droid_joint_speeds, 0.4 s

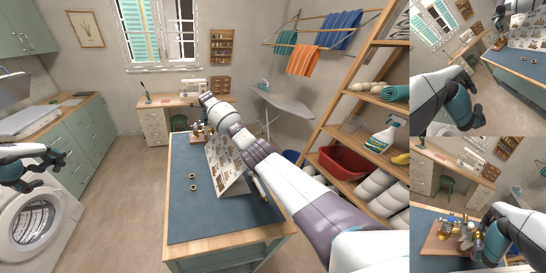R joints 72 12 -38 50 16 -75 42, 981 -191 189, 0 1 -100, 92 -38 -1, 8, tips 24 36 133, 27 76 135, 9 54 84. L joints 100 96 -85 130 83 -60 19, 483 421 344, -1 0 -100, -95 30 1, 17, tips 24 -32 133, 25 -85 135, 8 -54 93. Torso joints 561. Base. Camera 124 -16 707, 79 -15 -59, -18 -98 0

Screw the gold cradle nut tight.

[0.00, -0.02, 0.00, -0.01, -0.06, -0.03, 0.10, 1.00, 0.000, 0.000, 0.000, 0.000, 0.000, 0.000, 0.000, 0.000, -0.008, 0.00, 0.00, 0.00, 0.00, 0.00, 0.00, 0.00, 0.85, 0.000, 0.000, 0.000, 0.000, 0.000, 0.000, 0.000, 0.000, 0.000, 0.000, 0.000, 0.000, 0.000]
